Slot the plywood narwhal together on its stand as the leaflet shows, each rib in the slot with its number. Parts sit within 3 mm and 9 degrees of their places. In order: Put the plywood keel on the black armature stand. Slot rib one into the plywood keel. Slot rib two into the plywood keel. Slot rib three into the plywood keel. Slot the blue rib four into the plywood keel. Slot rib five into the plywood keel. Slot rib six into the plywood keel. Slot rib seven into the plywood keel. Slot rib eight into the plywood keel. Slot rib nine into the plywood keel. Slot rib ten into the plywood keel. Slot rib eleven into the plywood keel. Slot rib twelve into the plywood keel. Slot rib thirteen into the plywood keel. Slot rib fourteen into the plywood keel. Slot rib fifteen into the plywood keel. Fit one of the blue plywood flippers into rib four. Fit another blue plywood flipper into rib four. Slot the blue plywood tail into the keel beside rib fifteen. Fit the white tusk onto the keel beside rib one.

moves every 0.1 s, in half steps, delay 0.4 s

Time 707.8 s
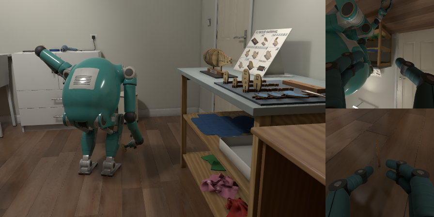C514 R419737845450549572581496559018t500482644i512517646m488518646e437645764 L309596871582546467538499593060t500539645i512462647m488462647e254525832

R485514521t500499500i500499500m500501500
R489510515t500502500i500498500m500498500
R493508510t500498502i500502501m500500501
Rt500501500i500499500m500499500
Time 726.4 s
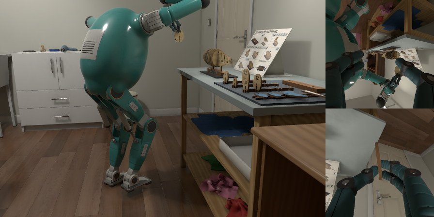C514 R530488758539586532446494584000t500491645i512508646m488509646e563447686 L451515822546546424586499551060t500539645i512462647m488462647e370470821

B497464472
B497465473
B498466473
B498467474
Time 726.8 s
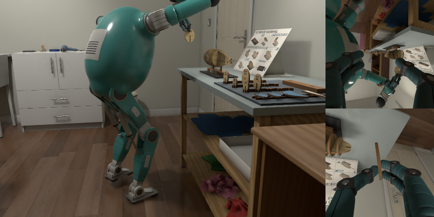C514 R544488739542586529452494588000t500491645i512508646m488509646e570447668 L470515808539546420590499544060t500539645i512462647m488462647e386470816

B498468475
B498470476
B498471477
B498472479
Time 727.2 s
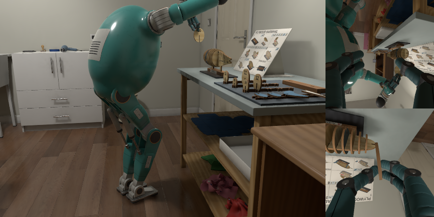C514 R556488718544586525460494591000t500491645i512508646m488509646e576447645 L488515793533546417593499536060t500539645i512462647m488462647e406470807

B498474480
B498476481
B498477482
B498478483
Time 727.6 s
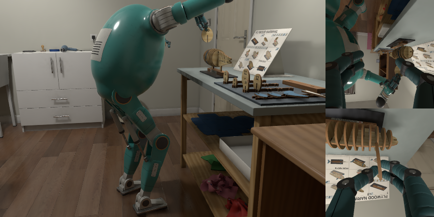C514 R567488696546586522468494594000t500491645i512508646m488509646e581447619 L505515777526546415596499529060t500539645i512462647m488462647e426470797

B499480484
B499482486
B499484487
B499486489
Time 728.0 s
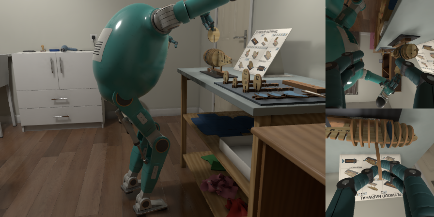C514 R573488681547586519473494596000t500491645i512508646m488509646e583447603 L516515764521546414597499523060t500539645i512462647m488462647e438470789

B499487490
B499489492
B500491493
B500493494
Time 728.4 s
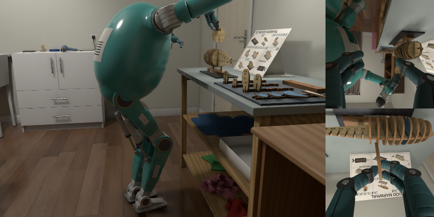C514 R577488670548586517477494597000t500491645i512508646m488509646e584447594 L523515756518546413598499520060t500539645i512462647m488462647e444470785

B500495496
B500497498
hold
hold
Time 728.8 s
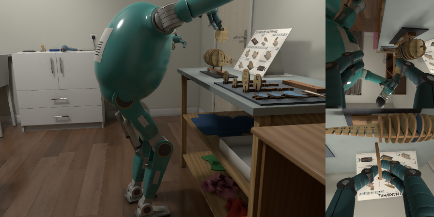C514 R579488662548586516479494598000t500491645i512508646m488509646e584447587 L528515750515546412599499517060t500539645i512462647m488462647e450470780

hold
R498512501 L519500499t500492500i500508500m500508500
R496524501 L542498497t500488500i500512500m500512500
R494532502500502500500 L570498494t500488500i500512500m500512500
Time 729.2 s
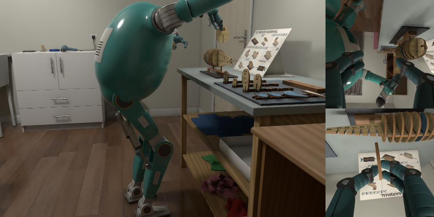C514 R580488660548586515480494598000t500491645i512508646m488509646e584447584 L529515748515546412599499516060t500539645i512462647m488462647e451470779

R492532503 L591498493501500502500t500495500i500504500m500503500
R494530502500502500500 L605498491t500493499i500505499m500505499
R496524501 L608498488t500497500i500503500m500504500
R496514501 L604504483501500502500t500495499i500504499m500505499
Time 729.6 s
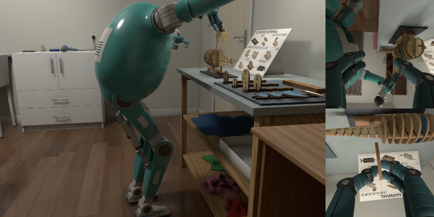C514 R579491660548586515480494598000t500491645i512508646m488509646e585448585 L533515748515546412599499516049t500533646i512467647m488468647e454475780

R497504500 L596514475t500488496i500510497m500510497
L569532462t500498500i500501500m500501500
L542546452502500499500t500494498i500505499m500505499
L518540460t500505502i500498502m500497502
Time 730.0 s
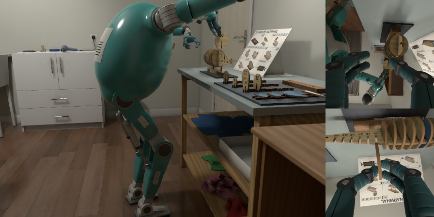C514 R578497661549586515481494598000t500491645i512508646m488509646e586451587 L555514746514546412599500515033t500525645i512475646m488475646e474489780

L507526475
L502512489t500505502i500498501
hold
hold
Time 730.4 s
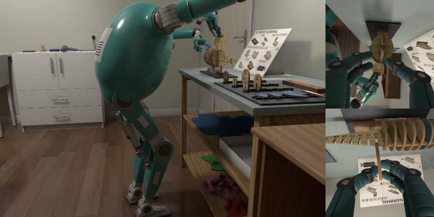C514 R578497661549586515481494598000t500491645i512508646m488509646e586451587 L571521737512547413599500514021t500518644i512480645m488480645e490497776

hold
L506504491499500498500t500495500i500505500m500505500
L512510479498502497500
L512516469t500495500m500505500
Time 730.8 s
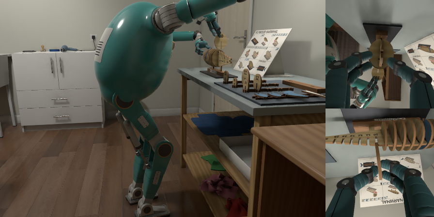C514 R578497661549586515481494598000t500491645i512508646m488509646e586451587 L571524735513547413599500515028t500523645i512478646m488478647e490498776

L508518464i500501500
L506516468t500494498i500504499m500505498
L503512478t500498499i500502499m500502499
L502508486t500492497i500507498m500507498
L500504493t500498501i500503501m500503501
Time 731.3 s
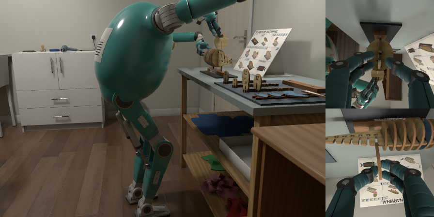C514 R578497661549586515481494598000t500491645i512508646m488509646e586451587 L573526731513546412599499514019t500518645i512483646m488482647e491499775

hold
L500500500t500499502i500502501m500502501
Lt500497501i500504500m500504500
Lt500496500i500505500m500505500
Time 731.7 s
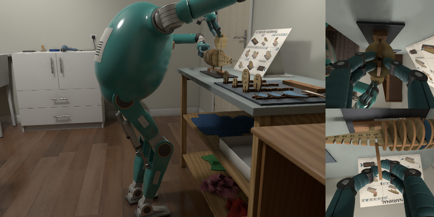C514 R578497661549586515481494598000t500491645i512508646m488509646e586451587 L574528725513546412599499514012t500514644i512485645m488486646e492501774

Lt500495500i500505500m500505500
Lt500498499i500501499m500502499
Lt500489495i500507497m500507497
R501504502500504500500 Lt500482490i500513493m500513493
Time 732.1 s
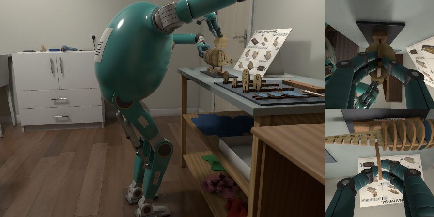C514 R578497661549586515481494598000t500491645i512508646m488509646e586451587 L574529725513546412599499514004t500511646i512490647m488490647e492501774

R501506502501506502500 Lt500478487i500516492m500517491
R501508502502506503500 Lt500479488
R503508500502504503500 Li500516493
R503512500
R500516500501502502500
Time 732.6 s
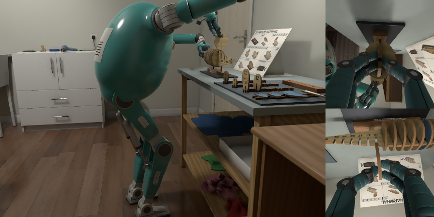C514 R578498661549586514483494598000t500491645i512508646m488509646e586451588 L574529725513546412599499514001t500509645i512491646m488491646e492501774

R500528500
R500540500
R502546499
R502546499500500500500
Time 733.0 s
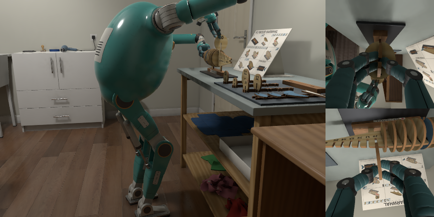C514 R578500661548587514486492599000t500491645i512508646m488509646e586452587 L574529725513546412599499514000t500509645i512492646m488491646e492501774

R502540499
R500536500
R500532500
R500532497i500483492
